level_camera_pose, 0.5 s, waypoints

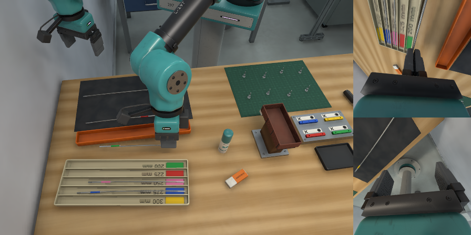R -282 474 586, 0 100 0, -93 0 37, 94. L -19 525 279, 1 95 -30, 2 30 95, 2. Camera 605, 0 83 56, 100 0 0
R429618397500600500407500537094 L495631320501595470502530595002

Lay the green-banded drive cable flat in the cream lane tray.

L495635313501593464497536593000
